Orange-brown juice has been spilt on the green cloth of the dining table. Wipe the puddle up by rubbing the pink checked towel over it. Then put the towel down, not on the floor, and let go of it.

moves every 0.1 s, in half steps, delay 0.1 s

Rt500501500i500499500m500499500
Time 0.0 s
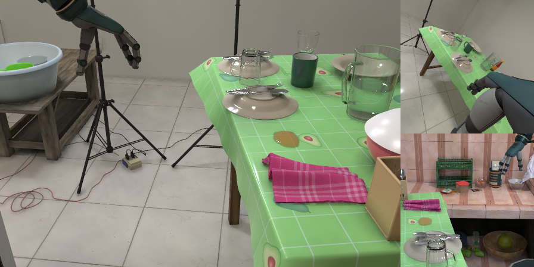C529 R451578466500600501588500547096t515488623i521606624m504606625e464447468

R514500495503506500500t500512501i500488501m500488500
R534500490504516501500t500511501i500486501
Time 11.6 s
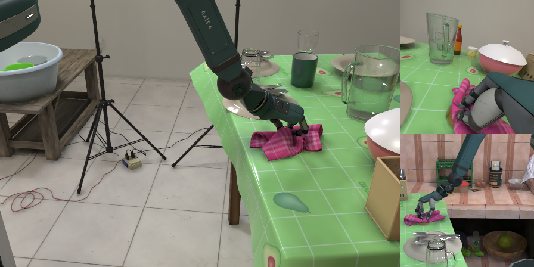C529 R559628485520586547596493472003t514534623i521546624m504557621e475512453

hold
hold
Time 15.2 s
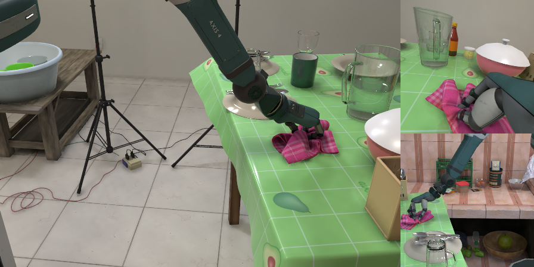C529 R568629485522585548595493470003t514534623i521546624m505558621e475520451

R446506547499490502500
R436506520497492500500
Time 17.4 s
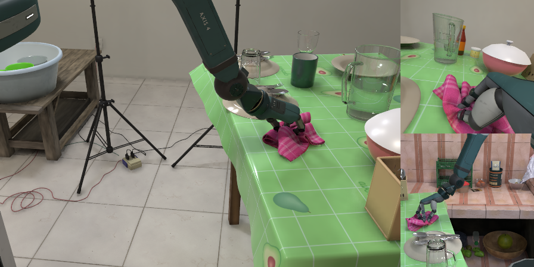C529 R556629487520586547596492474003t513535623i521546624m505560622e474513454

R482506433499510502500
R506506430499512502500
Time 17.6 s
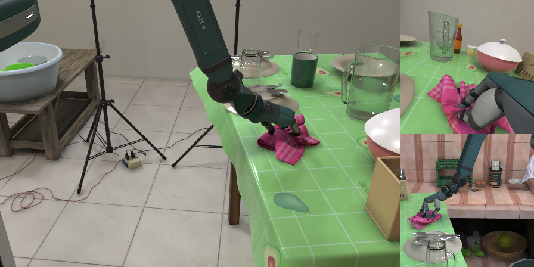C529 R553629481521586546596492472003t513535623i521546624m505559622e475510452

R526506437502512501500
R540506452502510501500
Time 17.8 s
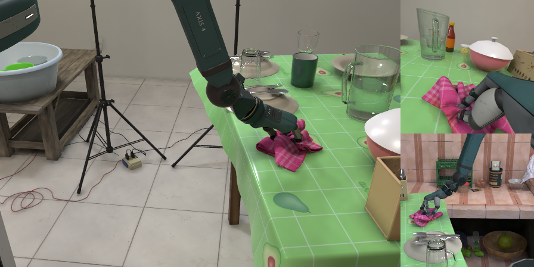C529 R554629474523586545594492468002t514535623i521546624m505558622e476509449

R543506472502508501500
R531504488
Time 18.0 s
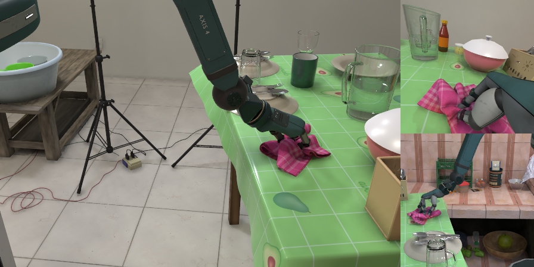C529 R557629471524586545593493465002t514535623i521546624m505558621e476510446

R515504493
hold
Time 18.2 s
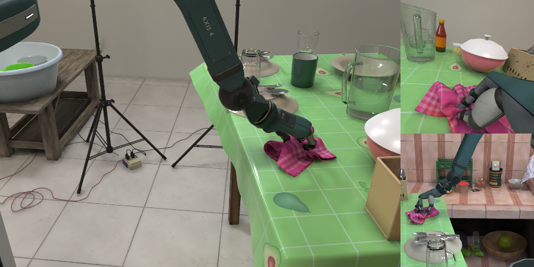C529 R561629470524586545593493463002t513535623i521546624m505557621e476512445

hold
R502490480500502500500
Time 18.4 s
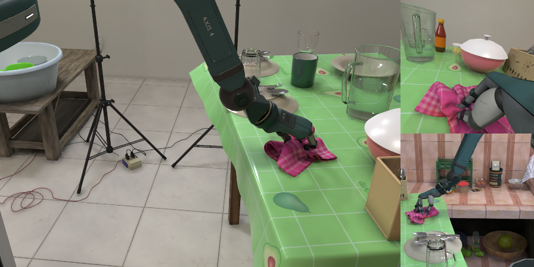C529 R561629470524586545593493463002t514535623i521546624m505557621e476512445

R505474459500506500500
R506462433500510500500
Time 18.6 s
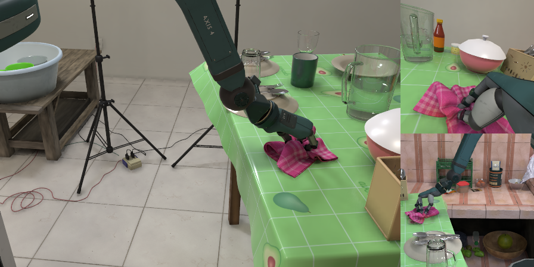C529 R561628467525586545592493462002t513535623i521546624m505558622e477511444

R505458415500514500500
R506468400500516500500
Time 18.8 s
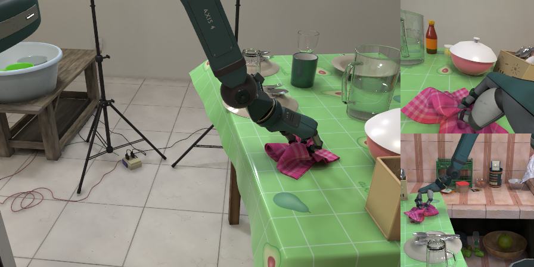C529 R562625462526586544591493459002t513535623i521546624m505558622e477507441

R507484394500518500500
R507504394500518500500
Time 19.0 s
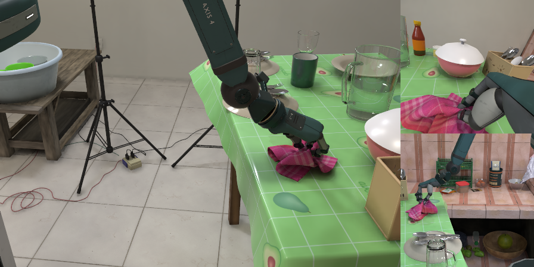C529 R563621449529586542588493452002t513535623i521546624m505558622e477503436

R507516399498516499500
R506526420498512499500
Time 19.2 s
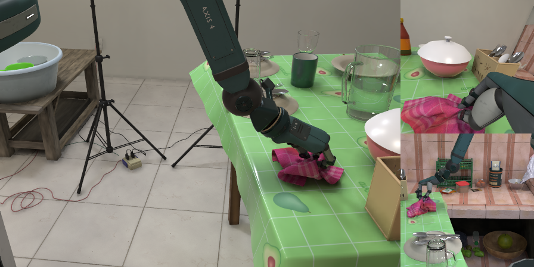C529 R563622438532586540584493447002t513535623i521546624m505558622e477503431

R504528444500510500500
R501518471
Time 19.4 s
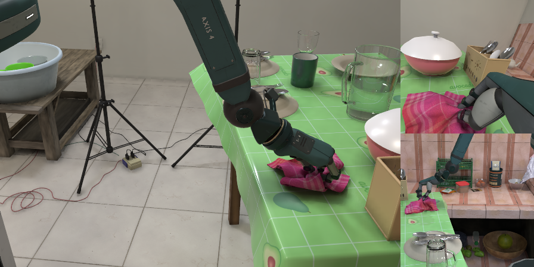C529 R564624432534586539583493444002t513535623i521546624m505558622e478506426

hold
R500500497
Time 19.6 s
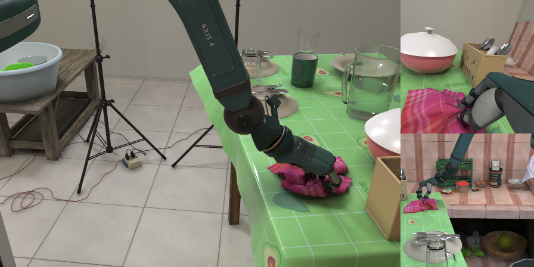C529 R564626428534586538581493442002t513535623i521546624m505558622e478508425

R500500497
hold
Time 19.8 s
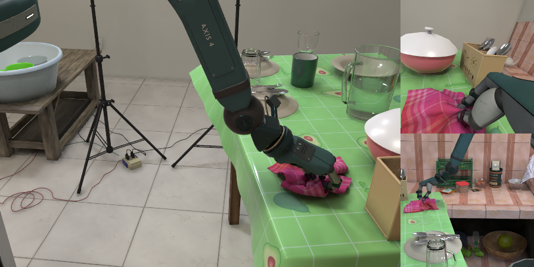C529 R564626428534586538581493442002t513535623i521546624m505558622e478508425

hold
hold
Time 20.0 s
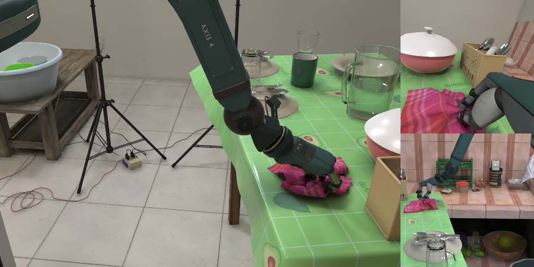C529 R564626428534586538581493442002t513535623i521546624m505558622e478508424

Rt505523490i497484491m500501500
R500498500t503508497i499501499m499507502
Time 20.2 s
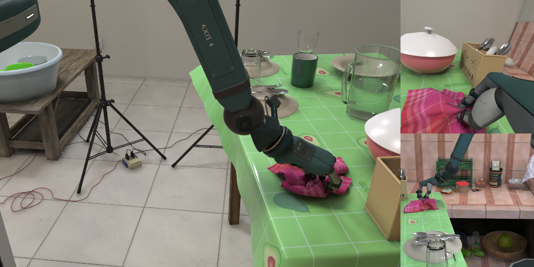C529 R564626428534586538581493442002t513535623i521546624m505558622e478508424

R500496500t502489501i500521501m499515503
R500494500t502482502i500526501m499515503
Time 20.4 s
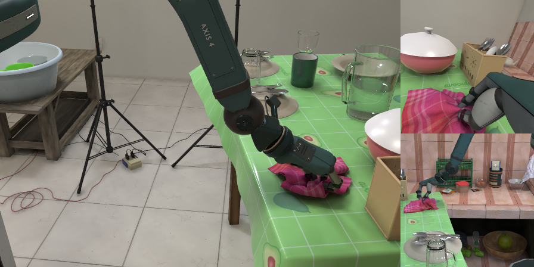C529 R564626428534586538581493442004t513536622i521549625m504562623e478508424

R500494500t502480502i500522500
R500490500t500489501i500513500
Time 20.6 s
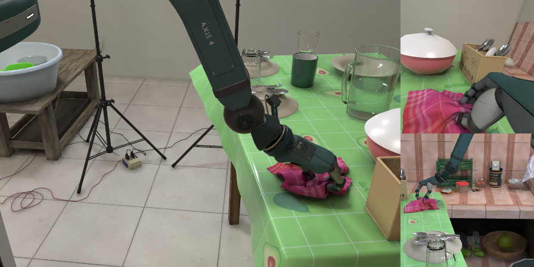C529 R564625428534586538581493442030t515524624i521567625m504573625e478507424

R500482500t500497500
R497470500t500498500i500504500m500503500
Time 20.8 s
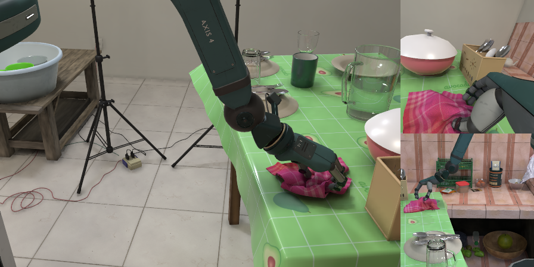C529 R564624428534586538581493442041t515518624i521573625m504575625e478506424

R494454501t500487500i500515500m500515500
R487438501t500475500i500525500m500526500
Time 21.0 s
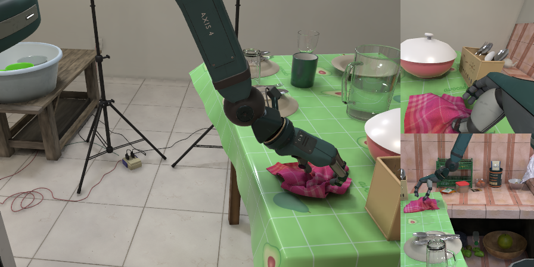C529 R564620428534586538581493442044t515517624i521577625m504577625e477504424

R477422501t500476500i500524500m500527500
R467414501499498502500t500482498
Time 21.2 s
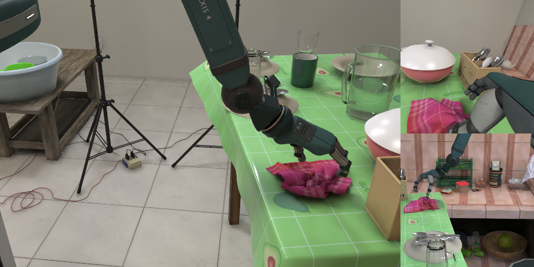C529 R562613428535586538581493442079t515500625i521595626m504594626e476497424

R462420502i500507498
R462432502498498503500i500503499
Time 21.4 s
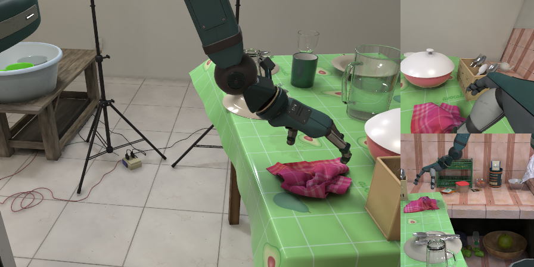C529 R560606428534586537581492442096t515491624i521603625m504604626e474487424

R466450503
R473464503
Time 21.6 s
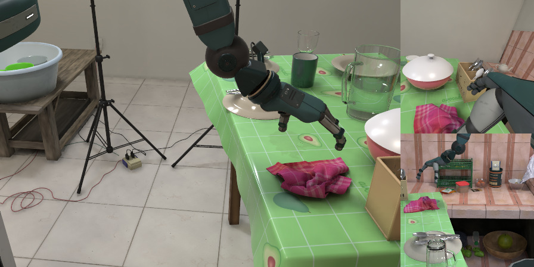C529 R555597428534587537582493443096t515488623i521605624m504606626e471479425

R486480502
R496494502
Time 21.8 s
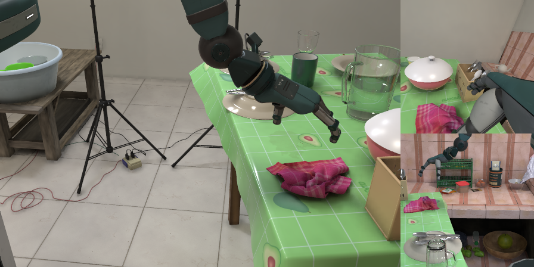C529 R552594428533587537582493443096t515488623i522606624m504606626e469474425

hold
hold
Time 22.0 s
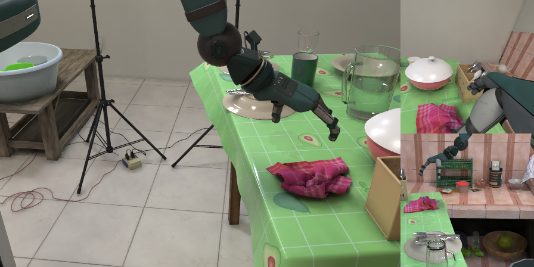C529 R552594428533587537582493443096t515488623i521606624m504606626e468473425

hold
hold
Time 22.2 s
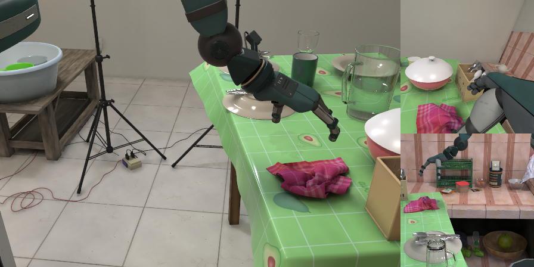C529 R552594428533587537582493443096t515488623i521606624m504606626e469473425

hold
hold
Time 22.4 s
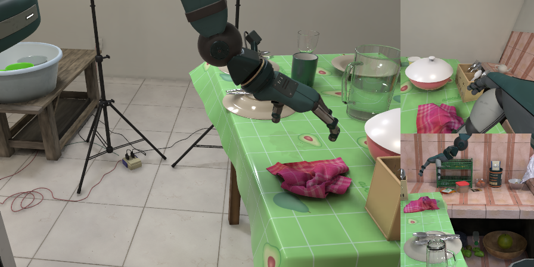C529 R552594428533587537582493443096t515488623i522606624m504606626e469474425

hold
hold
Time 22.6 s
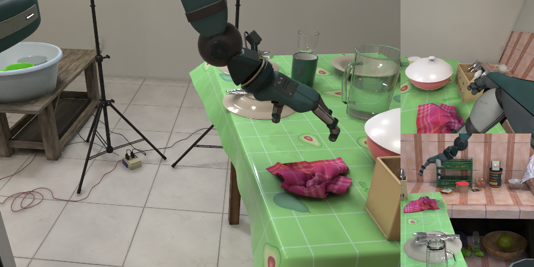C529 R552594428533587537582493443096t515488623i521606624m504606626e469474425

hold
hold
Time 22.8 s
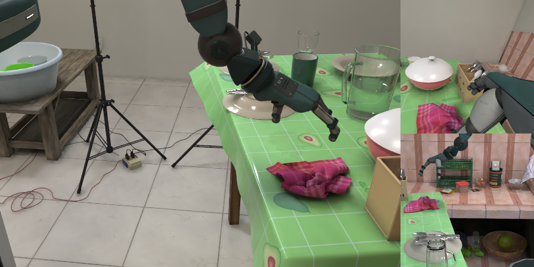C529 R552594428533587537582493443096t515488623i521606624m504606626e469474425

hold
hold
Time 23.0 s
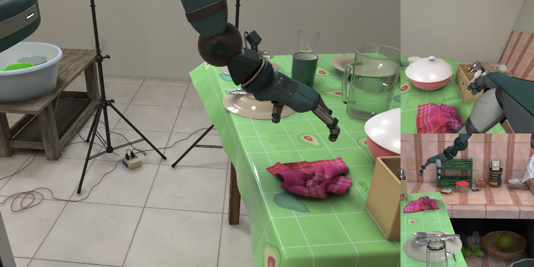C529 R552594428533587537582493443096t515488623i521606624m504606626e469474425

hold
hold
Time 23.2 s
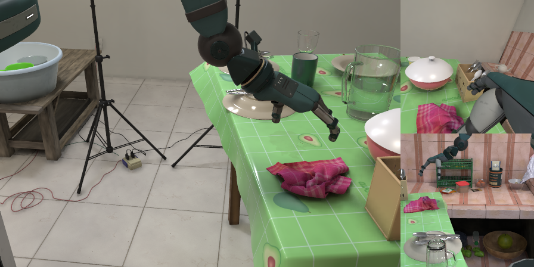C529 R552594428533587537582493443096t515488623i522606624m504606626e469474425

hold
hold
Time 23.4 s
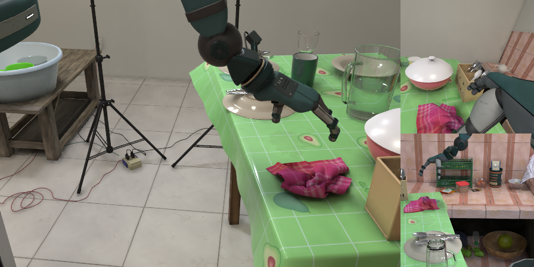C529 R552594428533587537582493443096t515488623i521606624m504606626e469474425

hold
hold
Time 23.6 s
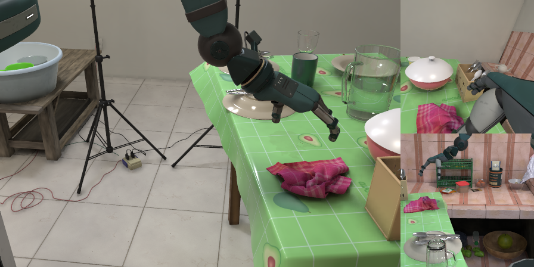C529 R552594428533587537582493443096t515488623i521606624m504606626e469474425

hold
hold
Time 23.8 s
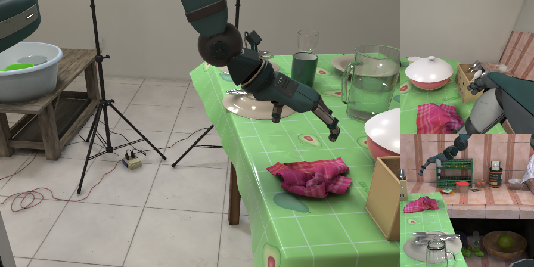C529 R552594428533587537582493443096t515488623i522606624m504606626e469474425

hold
hold
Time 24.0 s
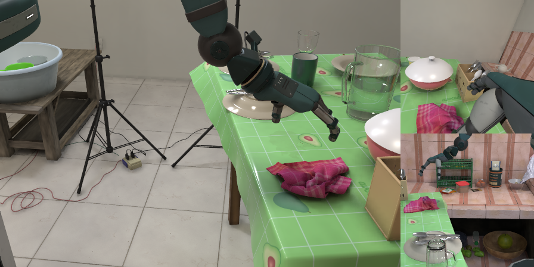C529 R552594428533587537582493443096t515488623i521606624m504606626e469474425

hold
hold
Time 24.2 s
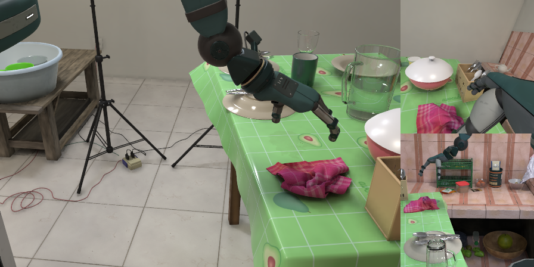C529 R552594428533587537582493443096t515488623i521606624m504606626e469474425

hold
hold
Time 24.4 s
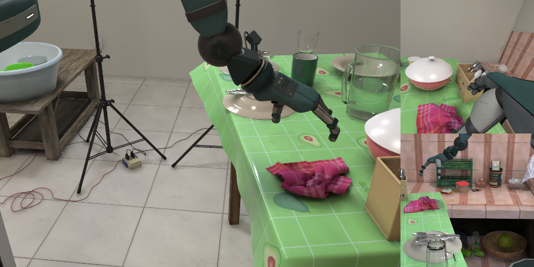C529 R552594428533587537582493443096t515488623i521606624m504606626e469474425

hold
hold
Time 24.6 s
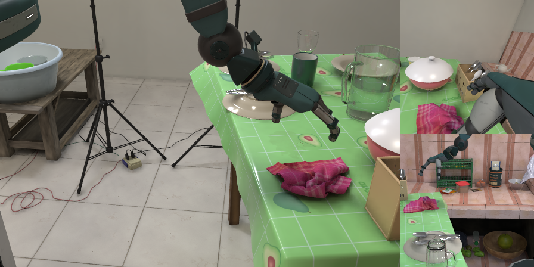C529 R552594428533587537582493443096t515488623i521606624m504606626e469474425

hold
hold
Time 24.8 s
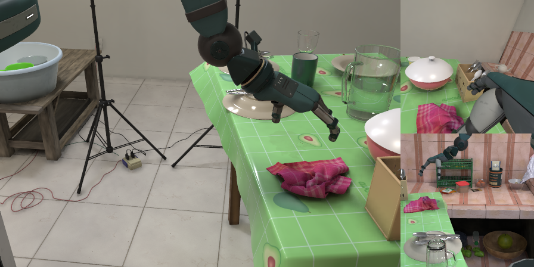C529 R552594428533587537582493443096t515488623i521606624m504606626e469474425

hold
hold
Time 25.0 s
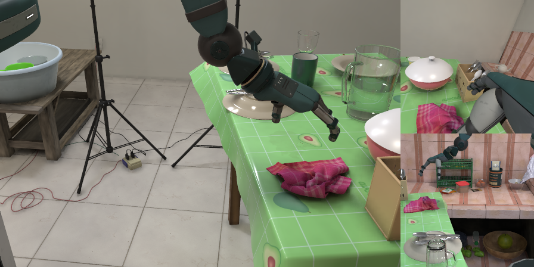C529 R552594428533587537582493443096t515488623i521606624m504606626e469474425

hold
hold
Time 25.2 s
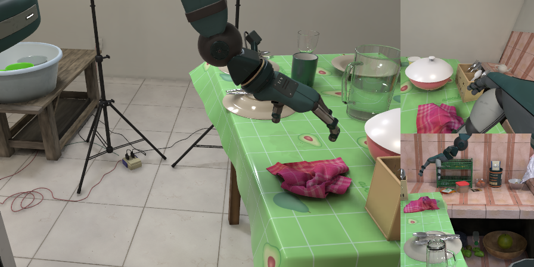C529 R552594428533587537582493443096t515488623i521606624m504606626e469474425

hold
hold
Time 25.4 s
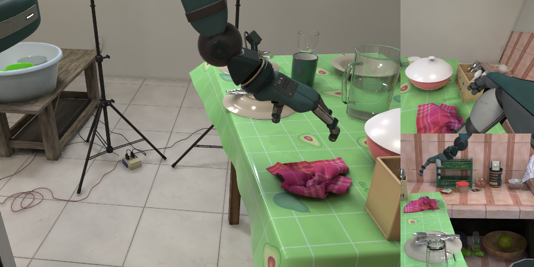C529 R552594428533587537582493443096t515488623i522606624m504606626e469474425

hold
hold
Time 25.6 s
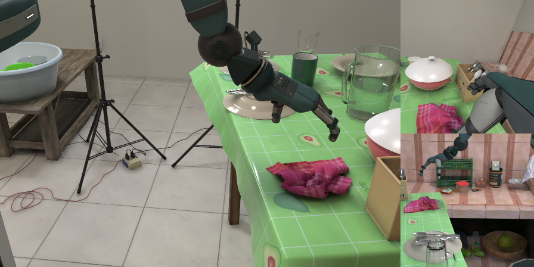C529 R552594428533587537582493443096t515488623i521606624m504606626e469474425

hold
hold
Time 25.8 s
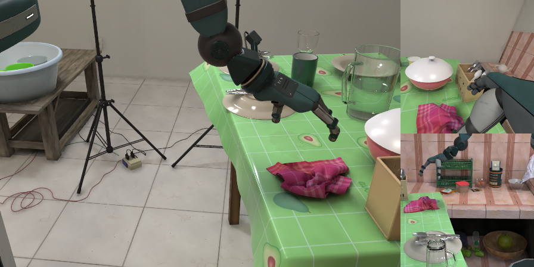C529 R552594428533587537582493443096t515488623i521606624m504606626e469474425

hold
hold
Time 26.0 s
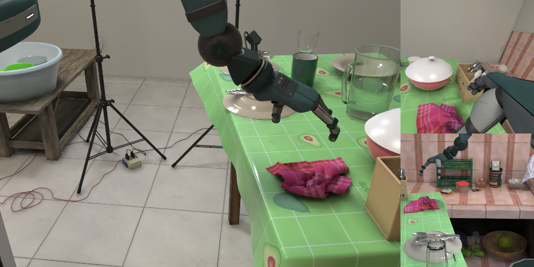C529 R552594428533587537582493443096t515488623i521606624m504606626e469474425

hold
hold
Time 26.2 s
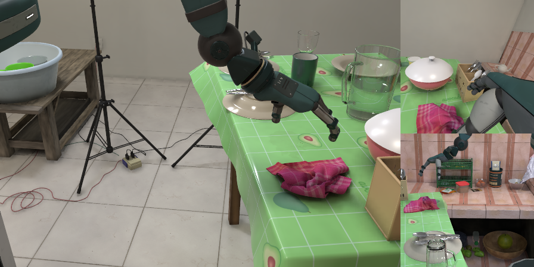C529 R552594428533587537582493443096t515488623i521606624m504606626e469474425

done
